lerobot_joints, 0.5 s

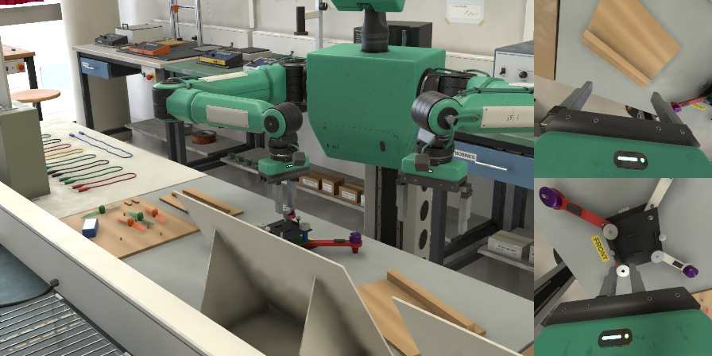R joints 91 21 -90 108 -89 90 -159, 492 -3 95, 0 0 -100, 92 -40 0, 23. L joints 105 63 -96 102 98 -95 -143, 564 384 171, 0 0 -100, -3 -100 0, 110. Torso joints 594. Base. Camera 1688 824 680, -76 -56 -33, -58 81 -4
{"right_j1.pos": 91.3, "right_j2.pos": 20.8, "right_j3.pos": -89.7, "right_j4.pos": 108.2, "right_j5.pos": -88.6, "right_j6.pos": 90.1, "right_j7.pos": -159.2, "right_grip.pos": 21, "left_j1.pos": 105.2, "left_j2.pos": 63.3, "left_j3.pos": -96.4, "left_j4.pos": 102.4, "left_j5.pos": 97.8, "left_j6.pos": -95.5, "left_j7.pos": -142.9, "left_grip.pos": 100, "t1.pos": 593.9, "forward.pos": 0.0, "left.pos": 0.0, "turn_left.pos": 0.0}

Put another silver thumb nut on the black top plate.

{"right_j1.pos": 91.2, "right_j2.pos": 21.1, "right_j3.pos": -89.8, "right_j4.pos": 108.4, "right_j5.pos": -88.8, "right_j6.pos": 90.0, "right_j7.pos": -159.3, "right_grip.pos": 0, "left_j1.pos": 105.1, "left_j2.pos": 63.2, "left_j3.pos": -96.4, "left_j4.pos": 102.4, "left_j5.pos": 97.8, "left_j6.pos": -95.5, "left_j7.pos": -142.9, "left_grip.pos": 100, "t1.pos": 593.8, "forward.pos": 0.0, "left.pos": 0.0, "turn_left.pos": 0.0}
